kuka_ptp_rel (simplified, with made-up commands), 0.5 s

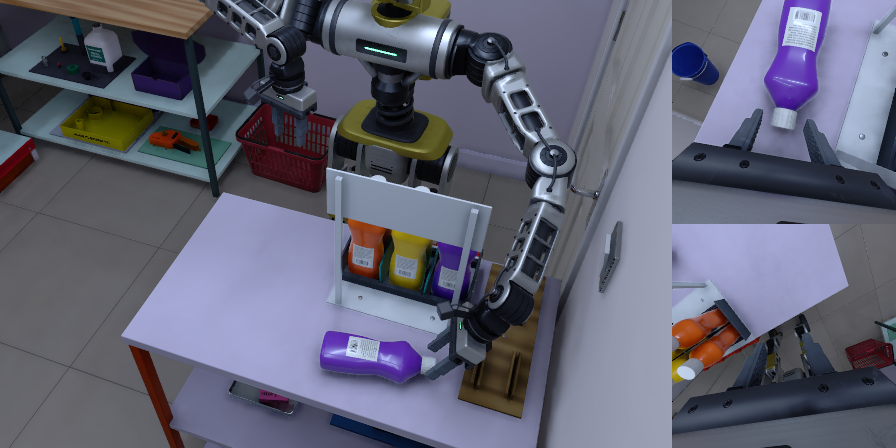R joints 133 34 -115 120 -59 75 87, 339 -109 264, 1 -1 -100, -22 -98 0, 50. L joints 74 44 -92 46 -56 61 -89, 594 321 45, 23 -49 -84, -96 -25 -12, 58. Torso joints 480. Base. Camera 1283 432 1103, -63 -29 -72, -42 91 0

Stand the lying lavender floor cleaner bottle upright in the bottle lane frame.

L: PTP_REL {A1 -2.78, A2 -3.33, A3 0.75, A4 -4.54, A5 0.73, A6 -1.16, A7 -2.55}
